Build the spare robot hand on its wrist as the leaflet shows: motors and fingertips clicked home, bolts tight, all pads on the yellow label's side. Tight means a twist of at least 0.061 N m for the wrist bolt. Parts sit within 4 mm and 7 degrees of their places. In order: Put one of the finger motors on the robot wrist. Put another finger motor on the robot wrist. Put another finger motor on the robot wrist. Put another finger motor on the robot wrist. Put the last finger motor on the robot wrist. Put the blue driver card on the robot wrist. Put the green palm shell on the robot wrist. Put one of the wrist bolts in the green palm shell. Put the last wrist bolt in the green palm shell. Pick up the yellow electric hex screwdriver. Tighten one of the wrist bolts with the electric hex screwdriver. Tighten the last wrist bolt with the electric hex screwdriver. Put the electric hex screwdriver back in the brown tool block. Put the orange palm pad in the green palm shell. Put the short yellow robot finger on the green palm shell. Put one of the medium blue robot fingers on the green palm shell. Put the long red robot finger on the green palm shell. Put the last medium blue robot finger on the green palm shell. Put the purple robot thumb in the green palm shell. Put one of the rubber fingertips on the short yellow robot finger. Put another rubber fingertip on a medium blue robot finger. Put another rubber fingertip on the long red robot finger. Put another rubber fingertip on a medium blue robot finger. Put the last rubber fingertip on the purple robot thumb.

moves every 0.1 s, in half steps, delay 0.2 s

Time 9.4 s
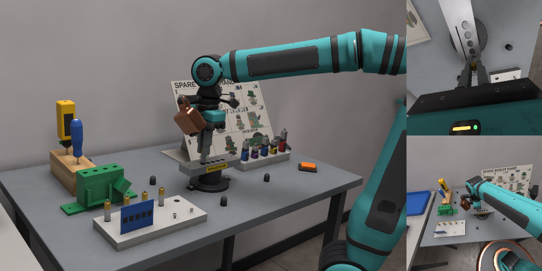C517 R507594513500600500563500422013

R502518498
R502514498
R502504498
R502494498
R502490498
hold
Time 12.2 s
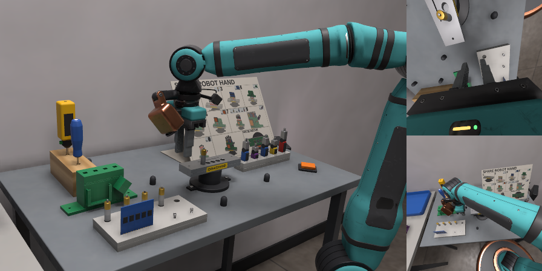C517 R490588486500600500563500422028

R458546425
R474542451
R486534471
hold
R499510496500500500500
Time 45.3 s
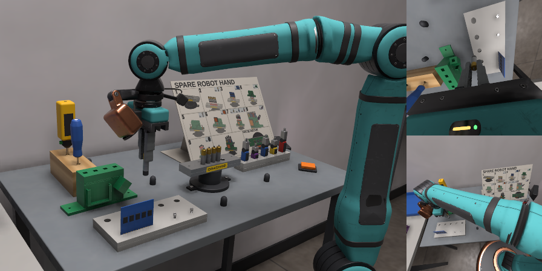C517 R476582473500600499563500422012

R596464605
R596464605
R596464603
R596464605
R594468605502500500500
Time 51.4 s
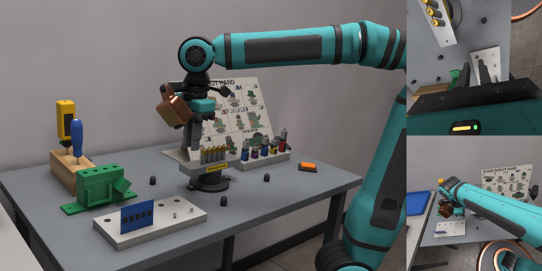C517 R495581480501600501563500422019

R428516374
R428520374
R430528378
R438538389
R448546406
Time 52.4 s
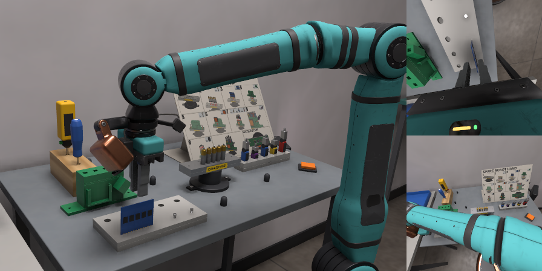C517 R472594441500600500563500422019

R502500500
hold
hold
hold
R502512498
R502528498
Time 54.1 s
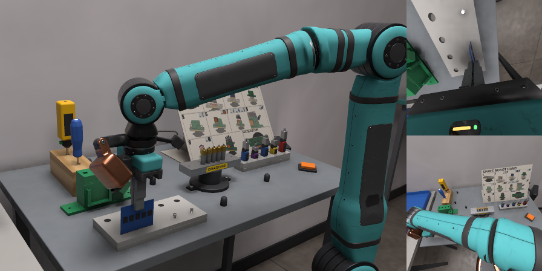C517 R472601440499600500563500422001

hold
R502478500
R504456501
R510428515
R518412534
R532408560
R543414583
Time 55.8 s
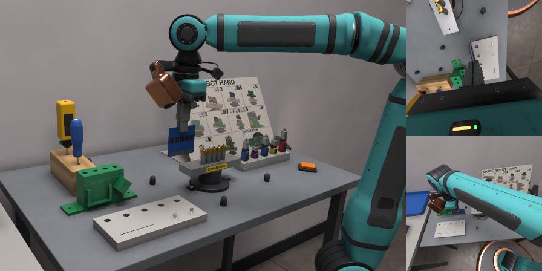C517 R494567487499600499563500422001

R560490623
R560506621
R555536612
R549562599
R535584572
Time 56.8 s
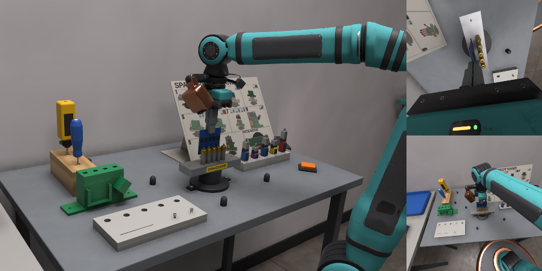C517 R511582523499600499563500422001

hold
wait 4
R502500500
hold
R502504500
R502504500
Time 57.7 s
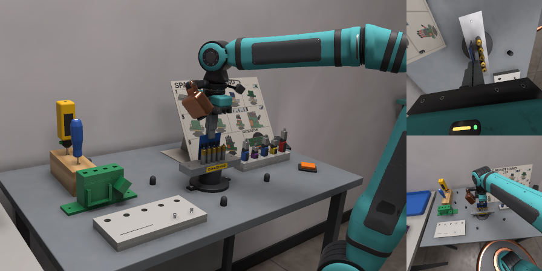C517 R511584523499600500563500422001

R502506498
R500506498
hold
hold
R502498500
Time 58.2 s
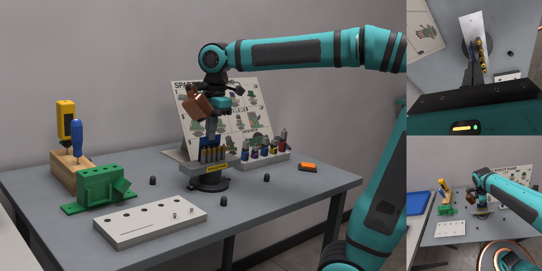C517 R511586523499600500563500422001

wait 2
R502504500
R502510500
R502514498
R502512498
R502508498
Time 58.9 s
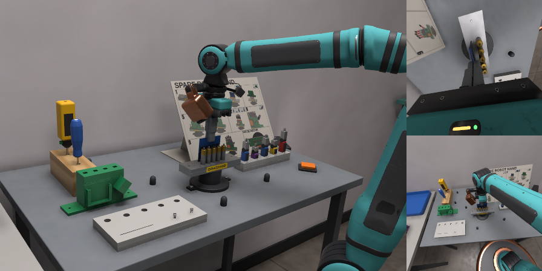C517 R511587523499600500563500422001

hold
hold
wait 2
R502500500500500500512
hold
hold
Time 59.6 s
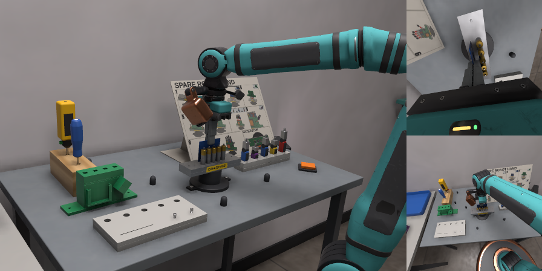C517 R511588523500600500563500422001

hold
hold
hold
R502478498
R498458496
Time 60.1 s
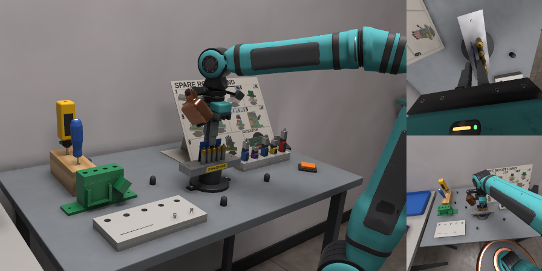C517 R511589523500600500563500422012

R484440488
R467436478
R436446460500498500500
R410462443
R392484431
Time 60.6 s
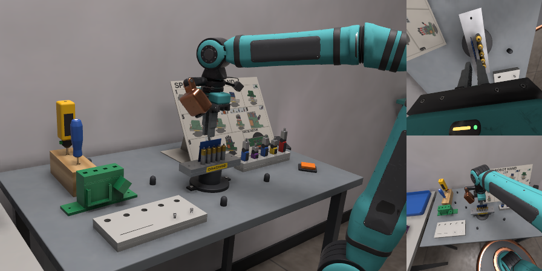C517 R508580521499600500563500422012

R386498426500498500540
R386508426500498500540
R386514426500498500539
R386516426
R386518426
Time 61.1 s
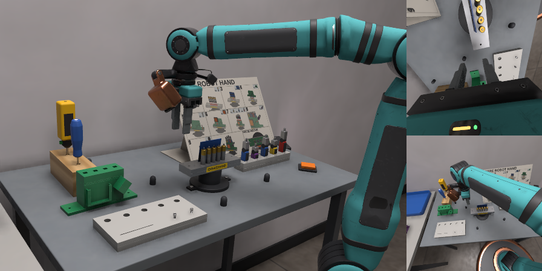C517 R485577507500600501564500423052

R386518426498498502500
R386518426
R386524428
R390530429
R401542438500498500500
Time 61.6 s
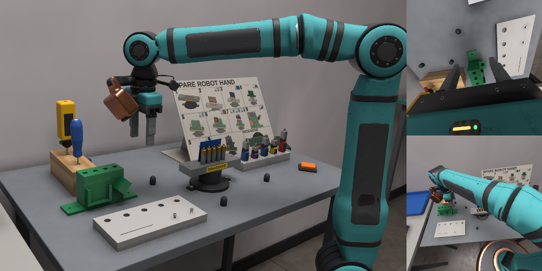C517 R461581491500600501565500424066

R419548448
R447546466
R471538481
R491522493
hold
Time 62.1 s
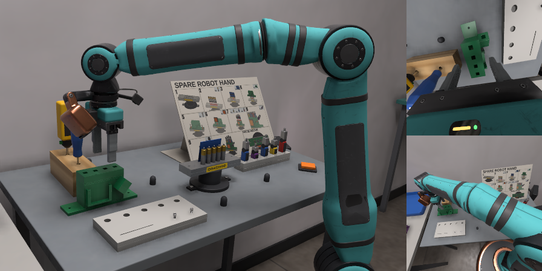C517 R443590480501600501566500424066

hold
hold
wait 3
R502508500
R504520499
R504536499
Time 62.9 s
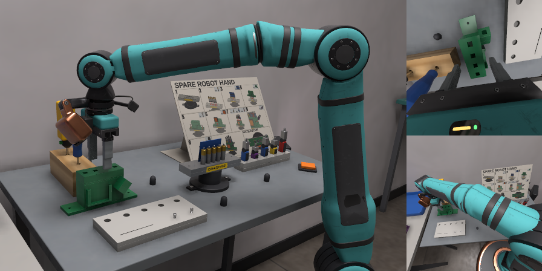C517 R442593480500600501566500425066

R502544500
R502540500
R502530500
hold
hold
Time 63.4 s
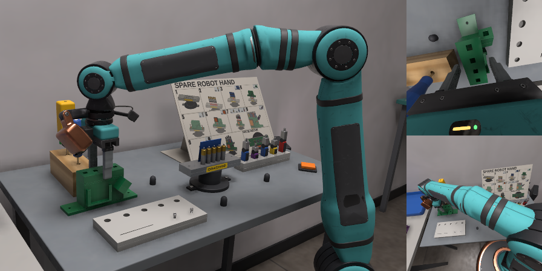C517 R442601480500600501566500425066

hold
R502498500500500500460
R502498500500500500460
R502498500500500500460
R504498499500500502490
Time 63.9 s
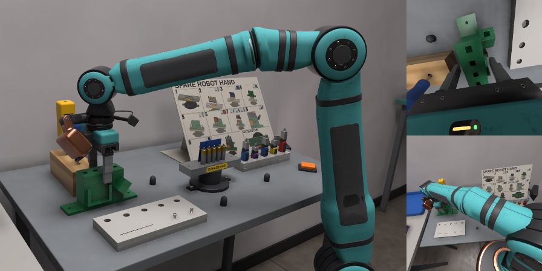C517 R442602480500600501566500425049

R504498499500500502490
R504498499498500500490
R502498500498500500500
hold
hold
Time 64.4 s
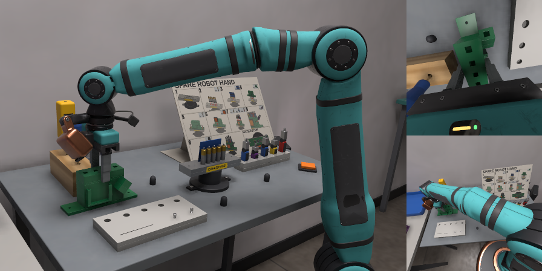C517 R442602480500600501566500425046

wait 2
R504476499
R506450501
R519412508
R535386518
R558380531
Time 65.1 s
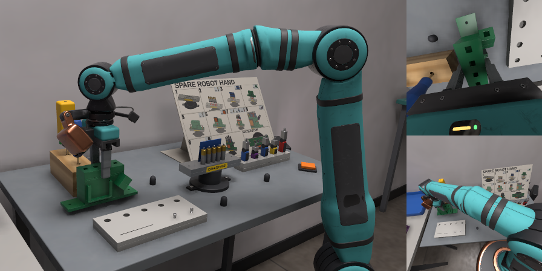C517 R443596480500600500566500425046

R578386541500502500500
R595404550
R606418557
R613434562502502500500
R617444566
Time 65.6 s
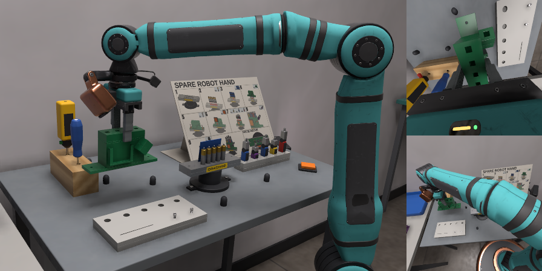C517 R458574489500600500565500424046

R621454567
R624460569
R626464571500502500500
R626466571
R626470571
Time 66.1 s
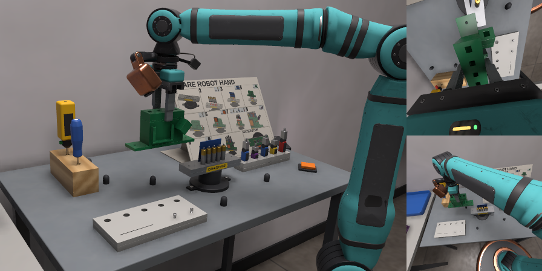C517 R483565503499600500564500424046

R626478569502502498500
R617494566
R604508557
R574522541
R543526523
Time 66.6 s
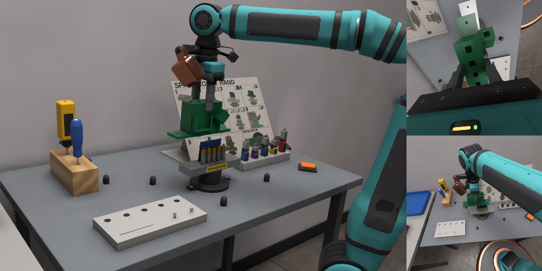C517 R508562517499600500564500423046

R519522510
hold
hold
hold
hold
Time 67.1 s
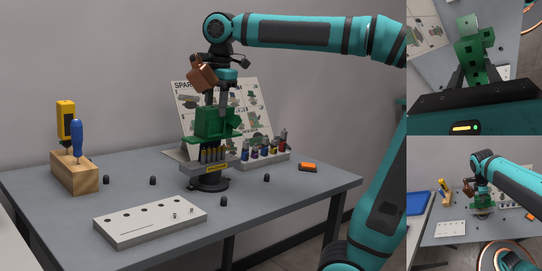C517 R513566521500600500564500423046

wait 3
R500502498
R502512498
R502526498
R502542500
R502554500
R502560500
R502558498
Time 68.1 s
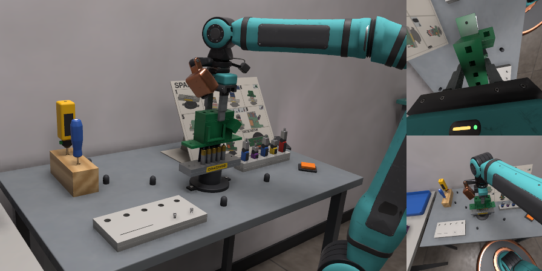C517 R513571521500600500564500423046

R502546498
R502534498
R502522500
R502516500
hold
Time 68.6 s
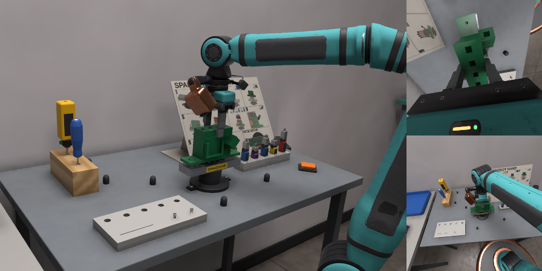C517 R513582520500600500564500423046

hold
hold
R502502498500502500516
hold
hold
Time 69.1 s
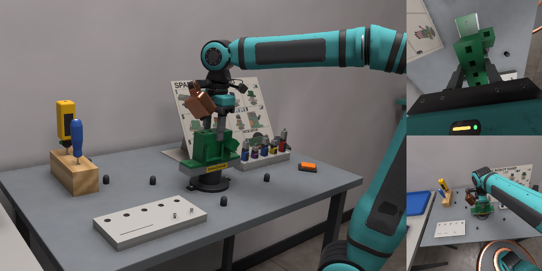C517 R513583521500600500563500423058

hold
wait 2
R500476500
R500454498
R498430488500502500500
R497424474500508500500
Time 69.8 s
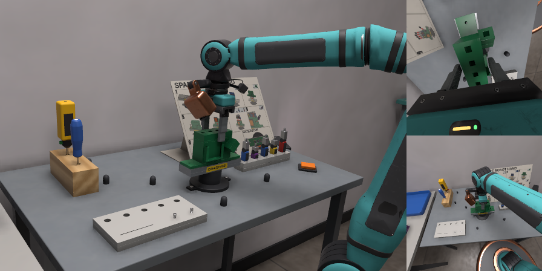C517 R513581521500600500563500422062

R491440443500520500500
R482470409500530500500
R477504384500538500500
R476528372500542502460
R475546370500544502460
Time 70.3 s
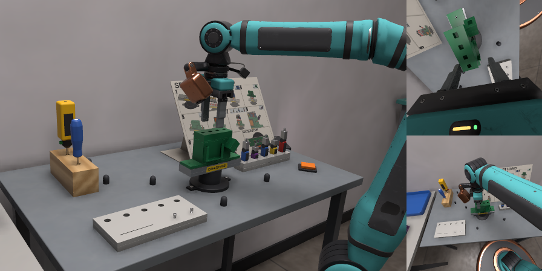C517 R510571508500600501551501414062

R475556370498546502460
R476564374498546502500
R476572378498546502500
R479584386498546502500
R481594396496546502500
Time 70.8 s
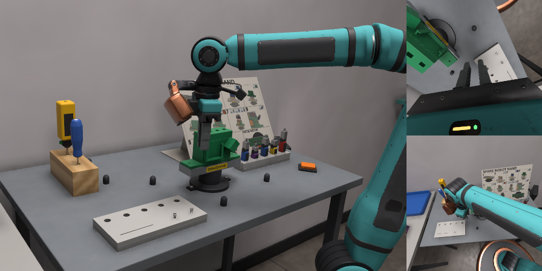C517 R505583481500600502520502402018

R483600415496542501500
R488598437498536500500
R493580463498524500500
R497558480
R501530492498504502500
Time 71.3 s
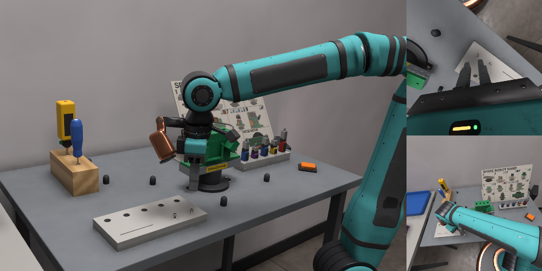C517 R501603465500600501492501400018

hold
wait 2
R502498500
hold
hold
R502512500
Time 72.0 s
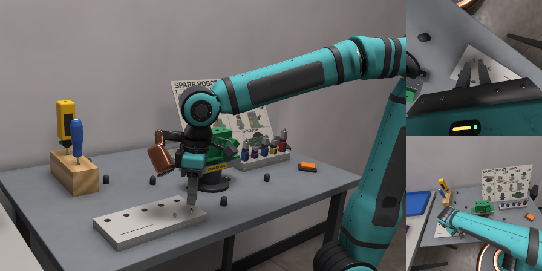C517 R501607464500600500490500400018

R502526500
R502532500
R502530500
R502518500
hold
R502500500
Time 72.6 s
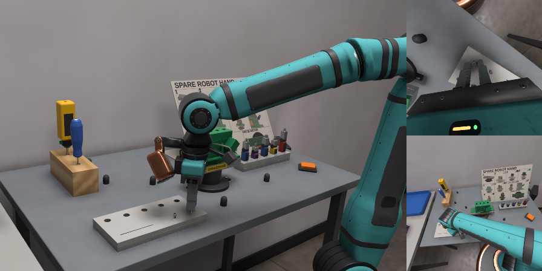C517 R501612464500600500490500400018

R502498500500500500482
hold
hold
hold
hold
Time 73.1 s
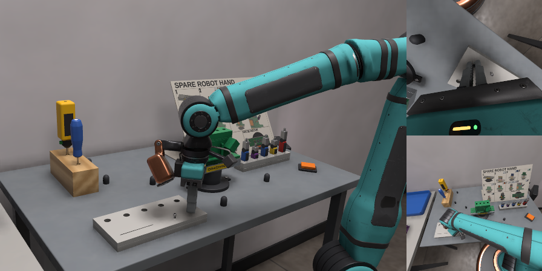C517 R501613464500600500490500400007

hold
R502478500
R502456502500502502500
R502430512500512502500
R501418526500522500500
R498422549500534500500
R496434567500542500500
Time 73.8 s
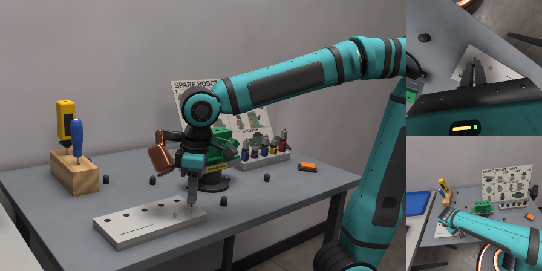C517 R501604466499600500485500401007

R494448583500546500500
R493460592502548498500
R492470596502548498500
R492478598502548500500
R492482600502548500500
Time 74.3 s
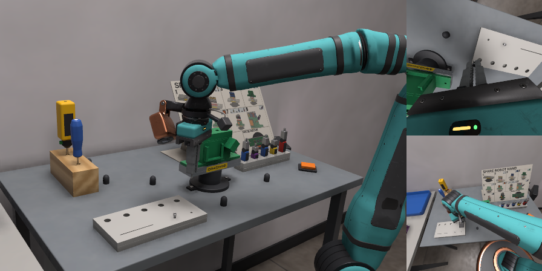C517 R499593483500600499454499411007

R494484599502548500500
R494492594502544500500
R494502583502540500500
R496514563502528500500
R499520540502516500500
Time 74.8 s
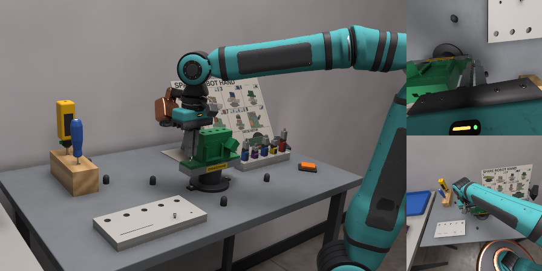C517 R497590503500600499427499431007

R501516520
hold
hold
hold
hold
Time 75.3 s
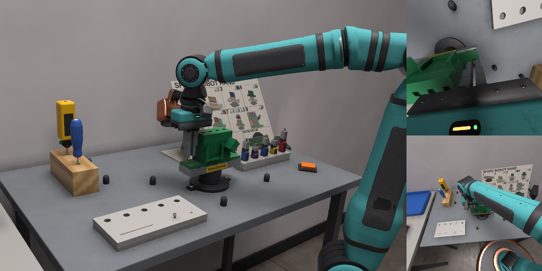C517 R497593508500600500423500437007

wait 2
R502500498
R502502498502500498500
R504506499
R504506499
R502510500
R502512500
R502514500
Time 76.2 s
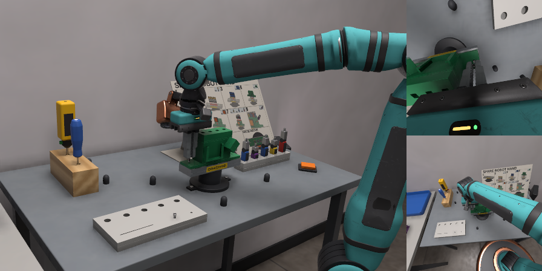C517 R497595508501600501423501437007

R502516500
R502514500
R502510498
hold
R502502500
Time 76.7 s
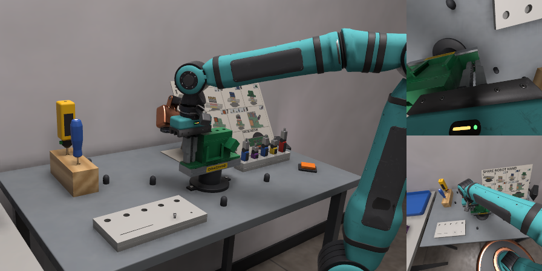C517 R497598508501600501423501437007

hold
hold
R502502500500500500511
hold
hold
hold
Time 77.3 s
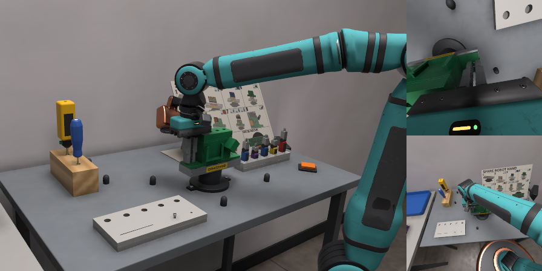C517 R497598508501600501423501437018

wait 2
R502480498
R501464496
R499450480
R499450460
R495464426
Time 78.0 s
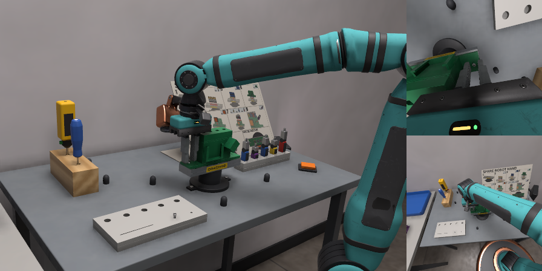C517 R497595508501600501423501437018

R491480398
R489498380498500500500
R488510374498500502500
R488520373
R488526373
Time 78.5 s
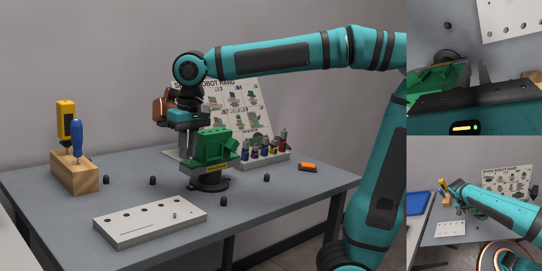C517 R495590490501600501423501437018

R488534374
R489544380
R491554400
R494560422
R498554452496500502500
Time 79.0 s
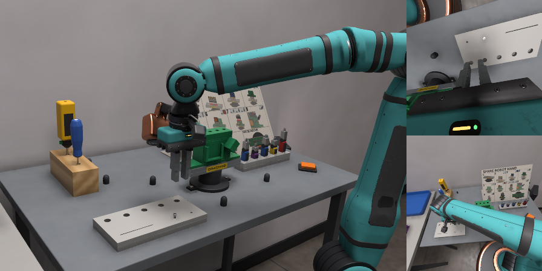C517 R492597464500600501423501437018

R499542474
R501524490
hold
hold
hold
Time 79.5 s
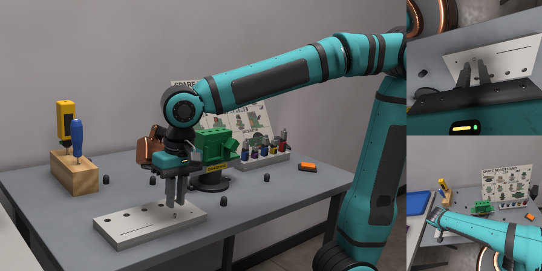C517 R491607456499600500423499437018

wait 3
R502512502
R502524502
R502532500
R502528500
R504518499
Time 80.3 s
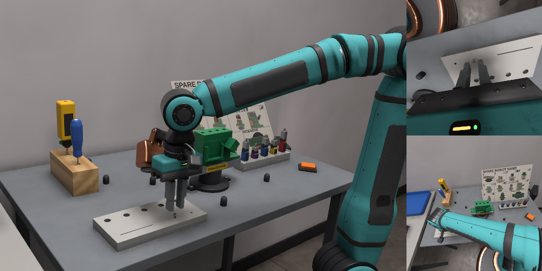C517 R491610456499600500423499437018

hold
hold
hold
R502498500500500500482
hold
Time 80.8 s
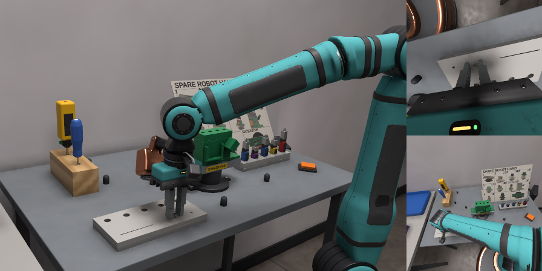C517 R491613456499600500423499437018

hold
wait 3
R502478500
R504456501
R510428515
R520410532
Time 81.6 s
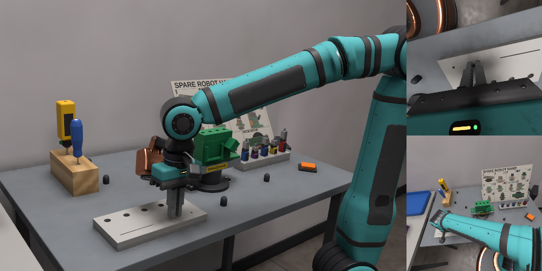C517 R491611456499600500423499437007

R532406558
R542410579
R549422599
R554432606
R556440612
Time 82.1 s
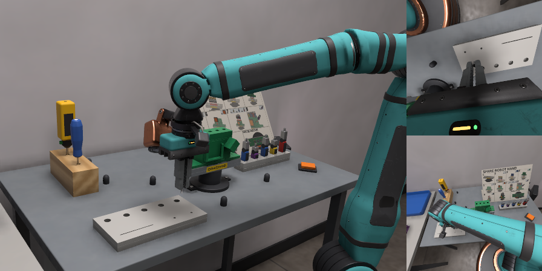C517 R496594466499600499423499437007

R559444614
R559446614
R559448614
R559448614504500498500
R557450616
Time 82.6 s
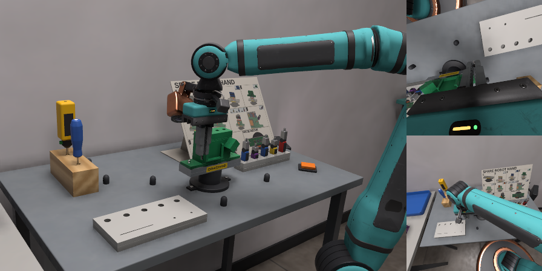C517 R508582490499600499423498437007

R557452616
R559456617
R559462617
R559472617
R552494604
